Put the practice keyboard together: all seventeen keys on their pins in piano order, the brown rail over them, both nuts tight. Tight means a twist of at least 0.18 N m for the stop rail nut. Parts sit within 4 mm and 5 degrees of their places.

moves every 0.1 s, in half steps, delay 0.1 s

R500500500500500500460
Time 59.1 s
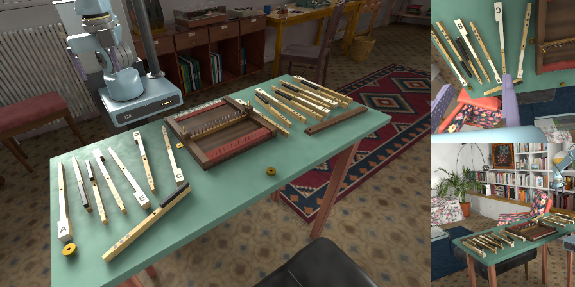C540 R430551391501600500584500554072e406468462

R502504501500492500460
R504512501500478500460
R506522500500462500462
R508530501500446500500
R510534502500438500500
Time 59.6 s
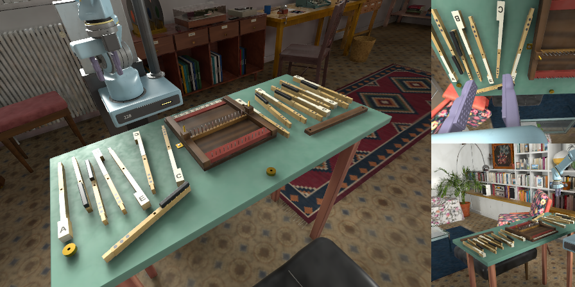C540 R431556391501600500562500578026e407469460

R510536502500434500500
R512538502500432500500
R512538502502434501500
R512536502502434501500
R511536500501434498500
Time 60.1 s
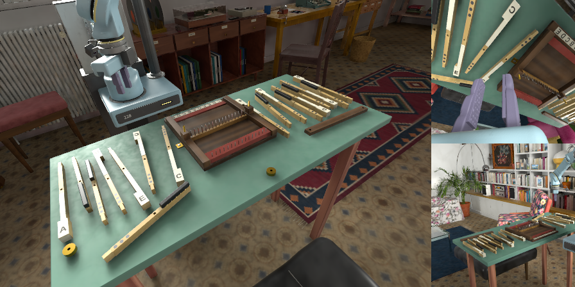C540 R434566391500600501510499600026e411471455

R510536502501434498500
R512538502500432500500
R512536502498432499500
R510536502501432498500
R510536502501434498500
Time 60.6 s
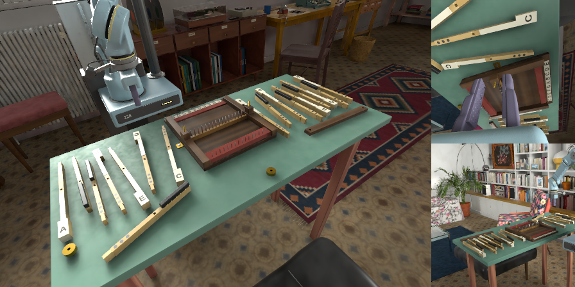C540 R437576392500600500448500586026e413473449

R511538500500434500500e515512478
R512536502500434500500
R512536502500434500500
R510538502501432498500
R511538500501432498500
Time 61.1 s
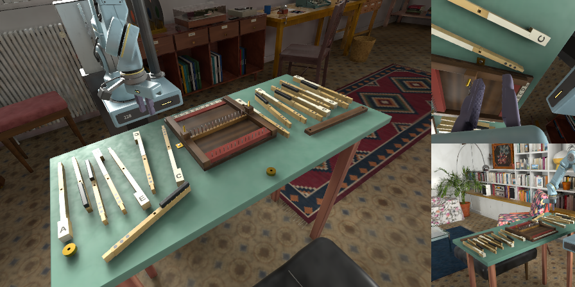C540 R440586392500600500408500539026e416476442

R513538500500432500500
R512538502500432500500
R512548502501436498500e488520451
R508562501501438498500e482530434
R506566500501454498500e488536434
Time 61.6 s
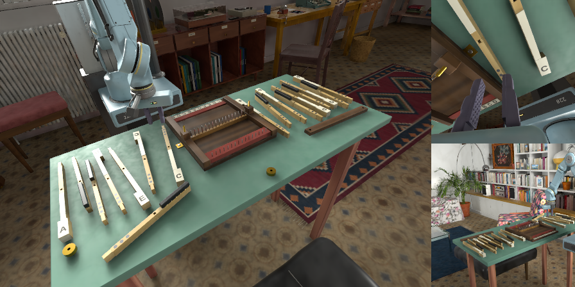C540 R443599392499600500403499478026e414482430

R506560502501476498500e498534448
R502544501498492499500e502526465
R500524500e499514478
R500508500500500500500e497506490
hold
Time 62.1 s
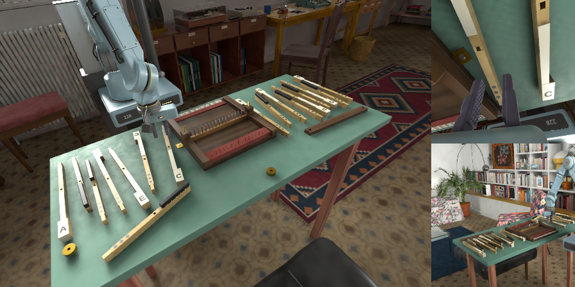C540 R444609392500600500406500467026e414488421

hold
R500500500
R500500500500500500492
R506504502
R515506505
R519516507
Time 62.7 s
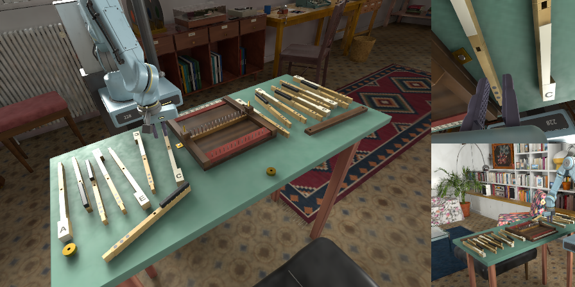C540 R445609393500600500406500467018e415489421

R516526504
R510530502
R504528501
R500520500
R500512500
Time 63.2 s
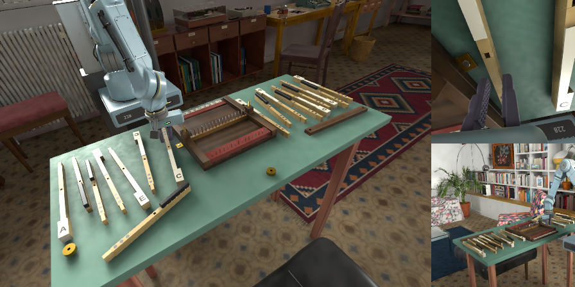C540 R448616393500600500406500467018e420493417

R500506500
R500502500500500500481
R500500500
hold
hold
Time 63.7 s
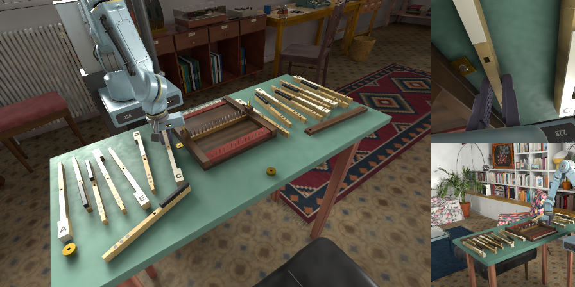C540 R448617393500600500406500467012e421494417

hold
hold
hold
R500484500
R500462500
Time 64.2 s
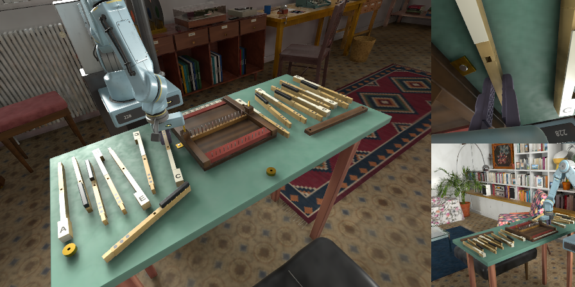C540 R448617393500600500406500467011e420493418

R504434501501504498500
R510412502500510500500
R525414507500528500500
R546436513500550500500
R560458516499564502500
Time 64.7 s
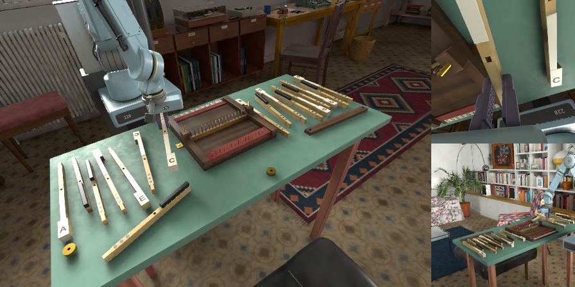C540 R452598395500600500402500482011e415483429

R564468517499568502500
R563478519500570500500e548498532
R561492518500568500500
R563498519499568502500
R563500519499568502500
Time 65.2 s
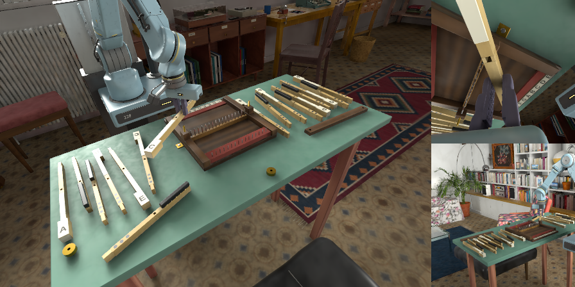C540 R470592400500600500414500550011e428483437

R563500519498568499500
R564500517498570499500
R564500517500570500500
R561500518499568502500
R561500518497568501500
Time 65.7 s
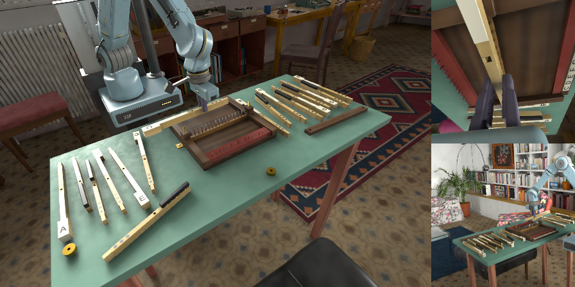C540 R488591405500600500462500592011e441487443

R563500519498568499500
R563502519500568500500
R562500516500568500500
R563500519500568500500
R563500519500568500500e551530536
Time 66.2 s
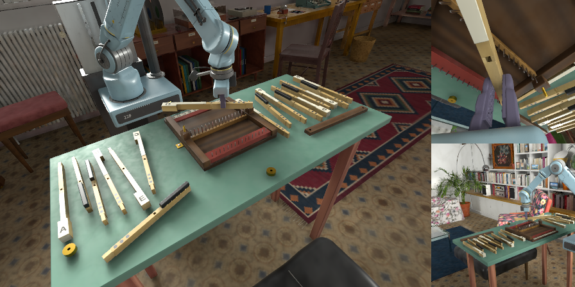C540 R503591409500600500519500598011e454493451

R562500516500568500500
R563500519499570502500
R561506518499568502500
R561512518498566499500
R545526512498548499500
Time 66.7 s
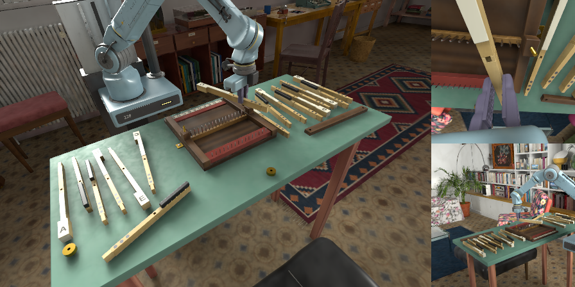C540 R521592415500600500574500567011e467503460

R521542506500524500500
R504542499
R498528499
R498510499
hold
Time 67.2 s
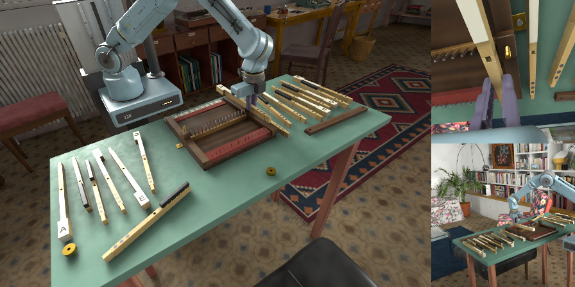C540 R525601416500600500584500553011e471508460

R500500500
R500500500500502500500
hold
hold
R501500498
R502504494
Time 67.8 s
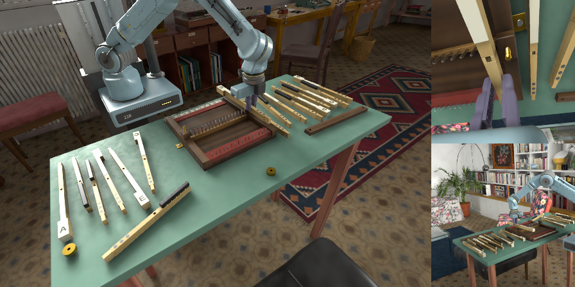C540 R525601416500600500585500553011e471509460

R500508494500502500500
R501510498
R500510500
R500510500
R500510500
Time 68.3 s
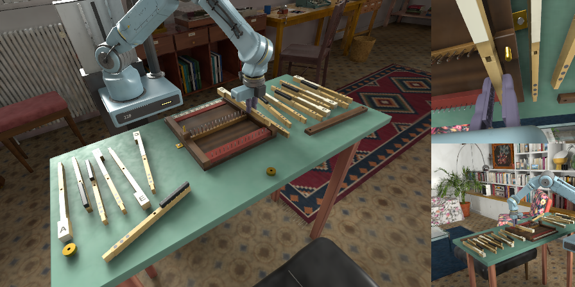C540 R525603415500600500585500552011e472510459

R500510500
R500510500
R500510500
R499510502
R500510500
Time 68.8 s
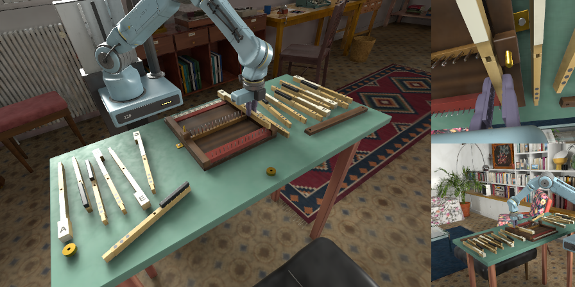C540 R525606415500600500585500552011e473512459

R500510500
R500512500
R499510502
R500508500
R500508500
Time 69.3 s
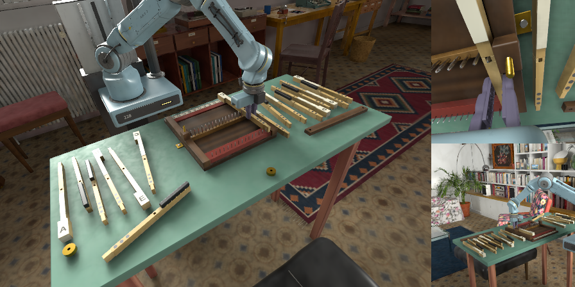C540 R525609415500600500585500552011e473513458

R500508500
hold
R500500500500500500500
hold
R500500500502500501500
hold
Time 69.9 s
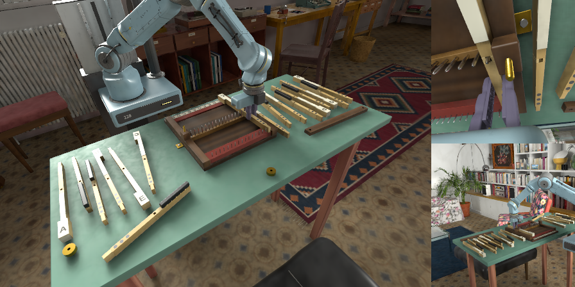C540 R525609415501600499585500552011e473513458

hold
hold
R499502502502500501510
R499502502502500501507
hold
hold
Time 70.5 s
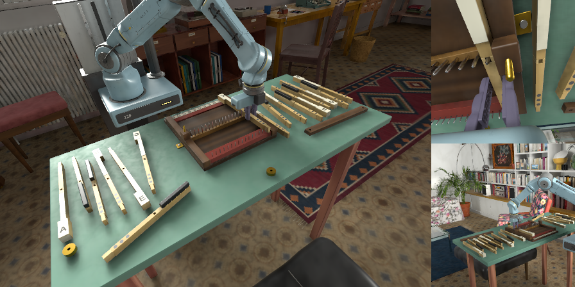C540 R525609415500600500585500552019e473513458

R500494500
R500474500500498500500
R501454503500492500500
R502446511500470500500
R502450518500450500500
